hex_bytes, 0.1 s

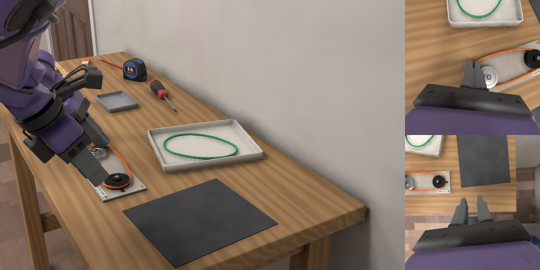R -177 395 703, 39 87 30, 61 0 -79, 24. L -230 497 1024, 59 81 1, 2 0 -100, 3. Camera 522, 0 43 90, 100 1 0

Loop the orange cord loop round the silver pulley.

800800800800800800BED82081781F7768018B6FFF
